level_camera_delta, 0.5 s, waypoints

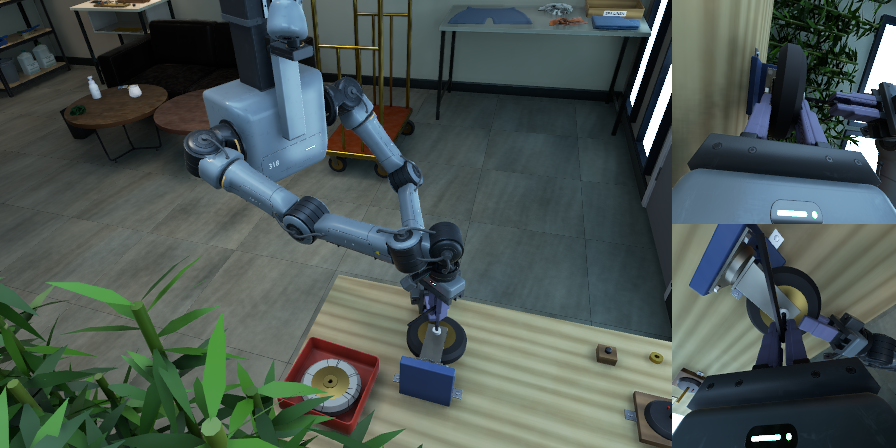R 184 846 756, 0 100 0, -58 0 82, 11. L 187 944 807, 0 0 -100, 0 -100 0, 36. Base. Camera 1014, -4 60 80, 100 7 0

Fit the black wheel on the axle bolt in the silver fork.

R500501500500500500489 L498499499499500500464 B500500500
